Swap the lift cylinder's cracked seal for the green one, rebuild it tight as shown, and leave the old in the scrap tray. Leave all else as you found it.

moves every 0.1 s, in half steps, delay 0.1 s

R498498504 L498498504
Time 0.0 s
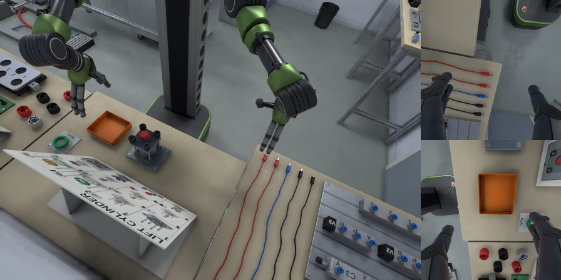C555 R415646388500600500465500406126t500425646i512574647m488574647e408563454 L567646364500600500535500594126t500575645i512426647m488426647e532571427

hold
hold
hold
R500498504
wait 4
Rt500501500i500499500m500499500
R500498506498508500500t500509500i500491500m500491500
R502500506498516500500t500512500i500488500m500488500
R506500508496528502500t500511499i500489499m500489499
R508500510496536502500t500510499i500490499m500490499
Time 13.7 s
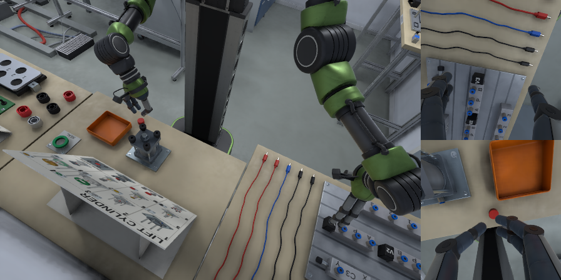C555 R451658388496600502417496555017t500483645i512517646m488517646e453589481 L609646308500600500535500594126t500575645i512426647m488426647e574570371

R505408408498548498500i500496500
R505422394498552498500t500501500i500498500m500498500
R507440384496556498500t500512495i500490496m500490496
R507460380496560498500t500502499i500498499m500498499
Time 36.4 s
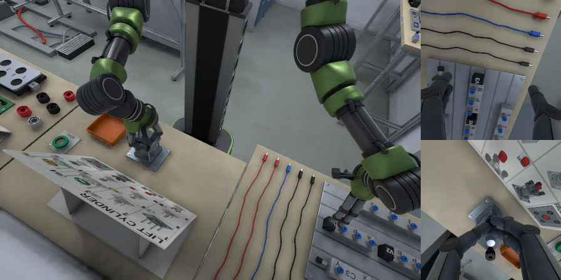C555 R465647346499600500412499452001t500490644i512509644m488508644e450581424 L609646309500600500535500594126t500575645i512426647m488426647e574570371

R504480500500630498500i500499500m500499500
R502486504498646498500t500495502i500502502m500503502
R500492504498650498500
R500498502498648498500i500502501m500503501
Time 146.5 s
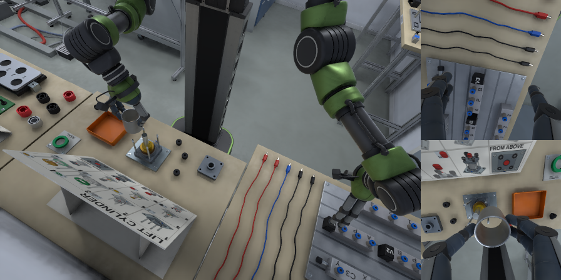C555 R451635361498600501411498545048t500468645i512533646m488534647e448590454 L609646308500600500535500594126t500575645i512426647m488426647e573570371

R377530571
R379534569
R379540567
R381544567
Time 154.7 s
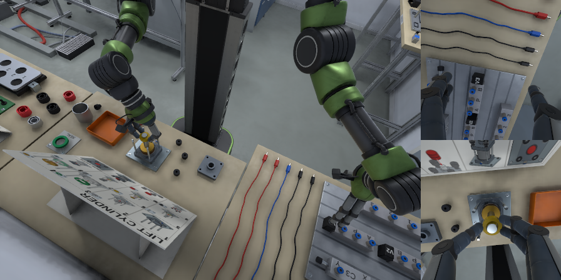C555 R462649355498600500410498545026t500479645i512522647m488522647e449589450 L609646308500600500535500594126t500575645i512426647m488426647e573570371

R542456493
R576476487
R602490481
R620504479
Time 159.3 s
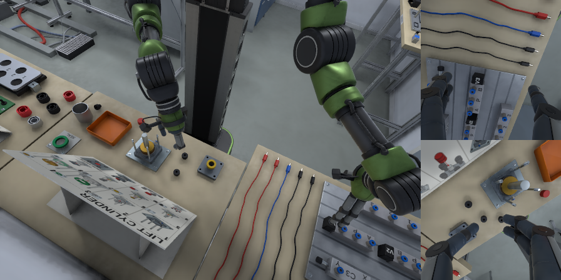C555 R482644351495599512445487583041t500470645i512529647m488529647e455588442 L609646308500600500535500594126t500575645i512426647m488426647e573570371

R390498521508542506500
R418508515506538506500
R444518511506532506500
R470536508504522504500
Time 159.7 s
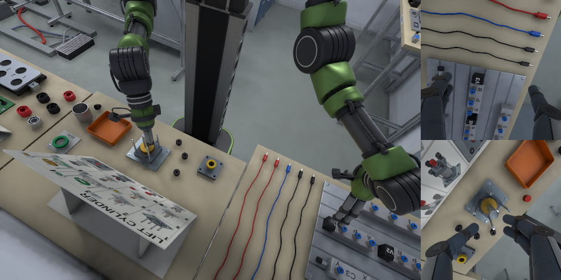C555 R465644354495598517467482593041t500470645i512529647m488529647e452589447 L609646308500600500535500594126t500575645i512426647m488426647e573570371

R488548506
R496540504
R498522504
Rt500496501
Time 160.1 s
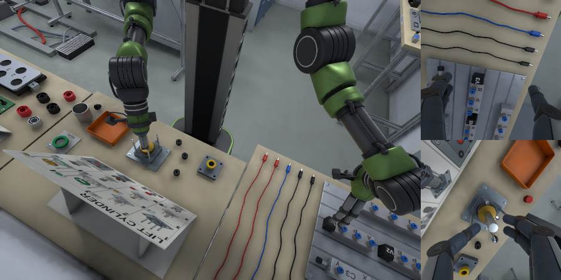C555 R462651354495598519475481595037t500474644i512529647m488529647e451589447 L609646308500600500535500594126t500575645i512426647m488426647e573570371

Rt500494502
Rt500493502
Rt500492502
R502502500t500502501i500495500m500495500
Rt500503501
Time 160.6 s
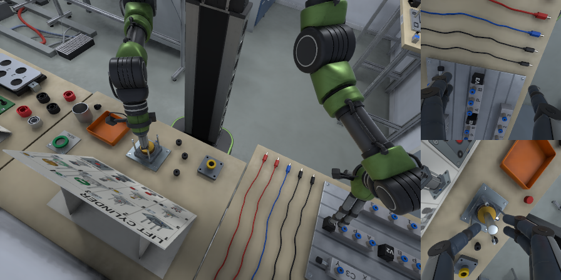C555 R462651355495598519475481595037t500475645i512529647m488529647e451589447 L609646308500600500535500594126t500575645i512426647m488426647e574570371

Ri500495500m500495500
Rt500501500i500499500m500499500
Rt500504499i500496499m500496499
Rt500498500i500498500m500498500
hold
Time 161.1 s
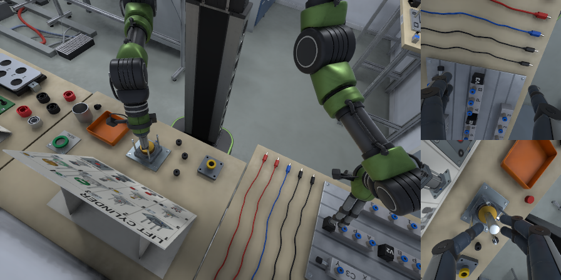C555 R462652354495598519474481595025t500480645i512522646m488523646e451589447 L609646308500600500535500594126t500575645i512426647m488426647e574570371

hold
R500500500t500504500i500496500m500495500
R500502498498500502500i500495500
Rm500495500
Rt500504500i500495500m500495500
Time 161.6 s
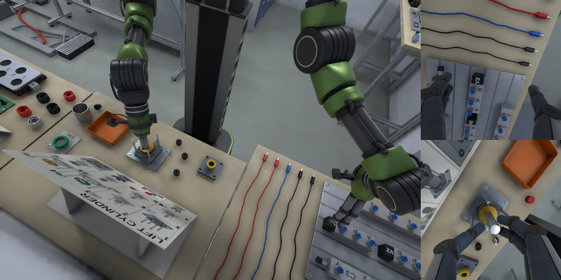C555 R462652354495598518474481595019t500482645i512518646m488518647e451589447 L609646308500600500535500594126t500575645i512426647m488426647e573570371

Rt500504500i500495500m500495500
Ri500500501m500500499
R500500502t500504501i500501500m500501500
Rt500504501
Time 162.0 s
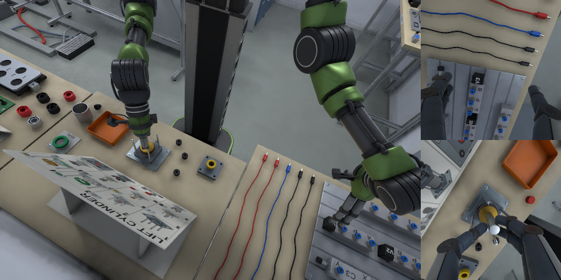C555 R462652354494598518474481595013t500486645i512516647m488516647e452589447 L609646308500600500535500594126t500575645i512426647m488426647e573570371

R500506500t500504500
R500510502500494500500t500506500
R502510504500464500500t500507497i500493498m500493498
R502508506500432500500t500513493i500486495m500486495
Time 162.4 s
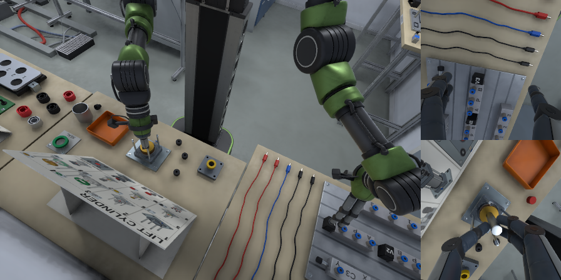C555 R463653354494598518472481594010t500490646i512518647m488517647e452589446 L609646308500600500535500594126t500575645i512426647m488426647e573570371

R504506508500406500500t500518489i500480492m500482492
R504504508500396498500i500482493m500483493
R502504508500394498500
R502504508500394498500
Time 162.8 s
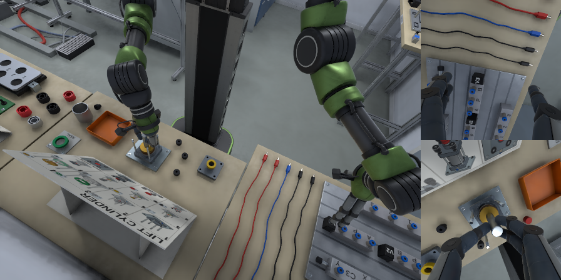C555 R463653354485598513429481567006t500492644i512515646m488515646e451589445 L609646308500600500535500594126t500575645i512426647m488426647e573570371

R502504510500394500500
R500504510500392498500
R500504510502392498500
R498504510502392498500
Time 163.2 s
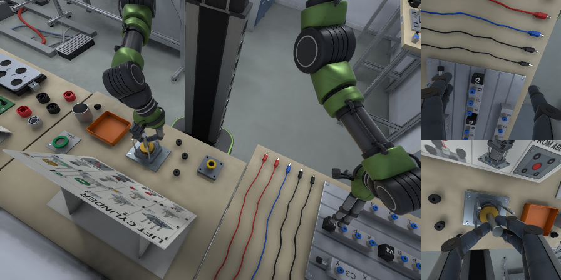C555 R464653355481598501403480513006t500492644i512515646m488515646e451588443 L609646308500600500535500594126t500575645i512426647m488426647e573570371

R498504508502394500500
R496504508500394500500
R496506508502394500500
R496506510502398498500
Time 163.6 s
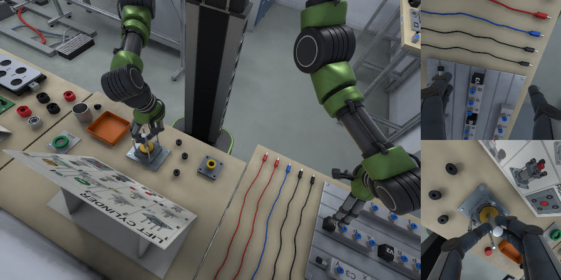C555 R463653356483598490414480453005t500492644i512515646m488515646e451587440 L609646308500600500535500594126t500575645i512426647m488426647e573570371

R498506508502428498500
hold
R500506504502486500500
hold
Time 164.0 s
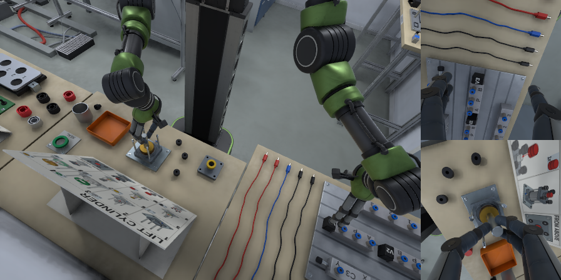C555 R463653357488598484438481424005t500492644i512515646m488515646e452587438 L609646308500600500535500594126t500575645i512426647m488426647e573570371

Rt500516493i500483493
hold
R500502502t500508496i500491497m500492497
R498496500t500500499i500499500m500499500
R498492498t500499500i500501500m500501500
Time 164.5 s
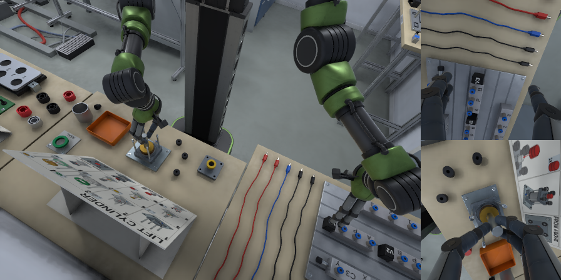C555 R463653357488598485439481423006t500492644i512515646m488515646e452587437 L609646308500600500535500594126t500575645i512426647m488426647e573570371

R498492498t500498500i500503500m500503500
R500490498500526500500t500497500i500504500m500504500
R502490498498574500500t500491500i500507500m500507500
R502492498498616500500t500488500i500505500m500506500
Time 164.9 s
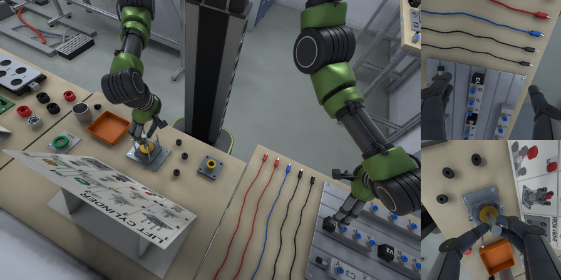C555 R463652356488598486437481425013t500488644i512518647m488518646e452587437 L609646308500600500535500594126t500575645i512426647m488426647e573570371

R502496498500638500500t500491501i500501500m500503500
R500498496500646498500t500496501i500499500m500499500
R500498496500648498500
R498500496498648498500
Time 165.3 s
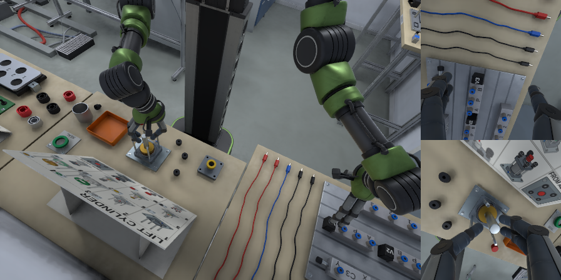C555 R463652355480598498403480487027t500478645i512522647m488523646e451588440 L609646308500600500535500594126t500575645i512426647m488426647e573570371

R498498496498648500500
R496498498498646500500
R496498500498646500500
R496498498496620500500
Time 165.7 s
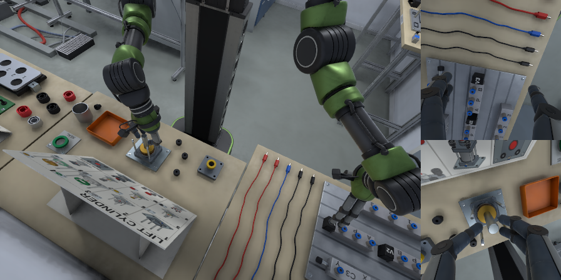C555 R463652354485598514429480567027t500477645i512521647m488521646e451589445 L609646308500600500535500594126t500575645i512426647m488426647e573570371

R498500498496574500500
hold
Rt500497501
R500500502500502500500t500496501
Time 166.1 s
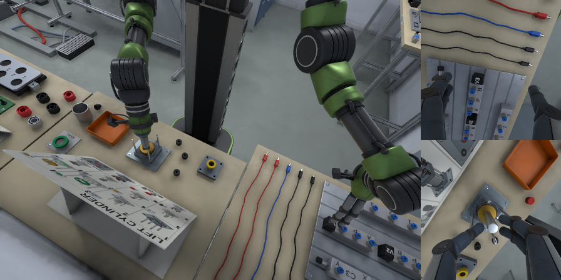C555 R463651354494598518473481594024t500480645i512521647m488521646e452589446 L609646309500600500535500594126t500575645i512426647m488426647e573570371

Rt500495501
hold
Rt500501501i500496500m500497500
R498502498t500503501i500495500m500496500
R496502496i500495500
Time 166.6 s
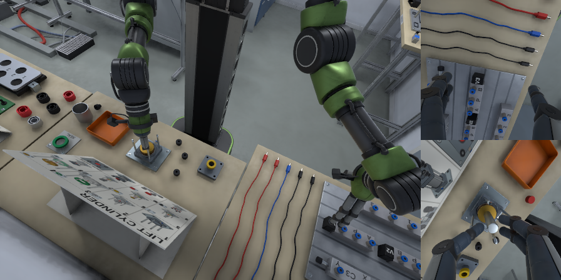C555 R463651354495598518474481595023t500480645i512521647m488521646e452589447 L609646308500600500535500594126t500575645i512426647m488426647e573570371

Rt500504500i500495500m500496500
R496500500t500504500i500495500m500496500
Rt500504500i500499500m500496500
Rt500504500m500501500
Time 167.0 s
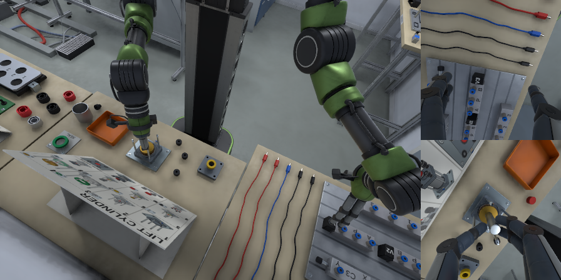C555 R462652353494598518474481595013t500485645i512515647m488516646e452589446 L609646308500600500535500594126t500575645i512426647m488426647e573570371

R500496502t500505500
R500492504t500505498i500493498m500495499
R500492506t500510494i500487495m500488496
R500494510t500510494m500487496
